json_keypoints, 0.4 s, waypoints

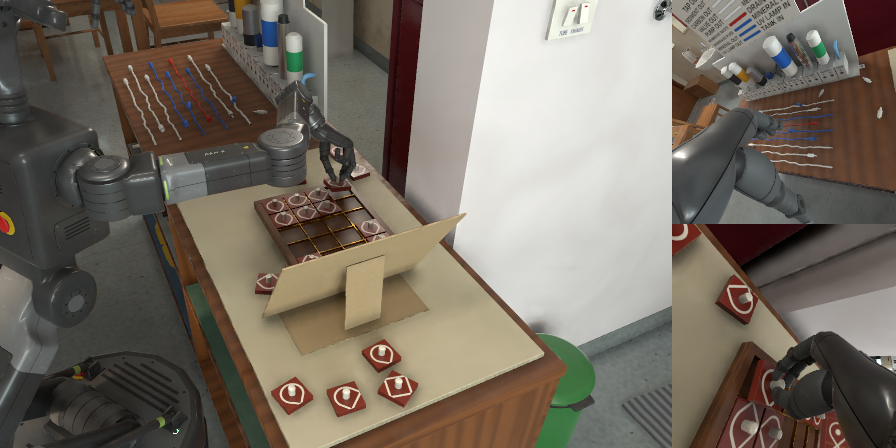R 591 -383 80, -34 -26 -90, 71 -70 -7, 5, tips 15 37 123, 24 57 125, 6 57 125, -10 43 56, -22 42 51. L 468 186 413, 0 0 -100, -100 0 0, 96, tips 15 12 123, 21 -106 124, 4 -106 125, -13 -107 122, -28 -104 102. Base. Camera -522 -1042 926, 68 40 -61, 52 -86 1
{"right": {"points": [632.3, -351.7, 187.9, 582.2, -374.8, 80.6, 599.8, -392.0, 78.9], "thumb": [14.9, 36.9, 123.5], "index": [24.1, 56.6, 124.8], "middle": [5.8, 56.5, 124.9], "ring": [-10.0, 43.2, 55.7], "little": [-21.8, 41.5, 50.6]}, "left": {"points": [468.7, 186.0, 533.4, 410.4, 185.8, 413.5, 526.4, 185.8, 413.3], "thumb": [15.1, 12.0, 123.1], "index": [21.1, -105.7, 124.2], "middle": [4.0, -106.2, 125.3], "ring": [-12.5, -106.9, 121.5], "little": [-28.1, -104.4, 102.2]}, "base": [0.0, 0.0, 0.000]}

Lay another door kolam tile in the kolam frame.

{"right": {"points": [624.2, -347.5, 185.1, 583.5, -378.0, 75.9, 598.4, -391.3, 75.9], "thumb": [15.3, 49.8, 118.7], "index": [22.1, 49.4, 122.2], "middle": [5.6, 50.7, 121.6], "ring": [-10.2, 43.5, 55.5], "little": [-21.0, 40.7, 51.4]}, "left": {"points": [468.8, 186.2, 533.4, 410.5, 186.0, 413.5, 526.5, 185.9, 413.2]}}
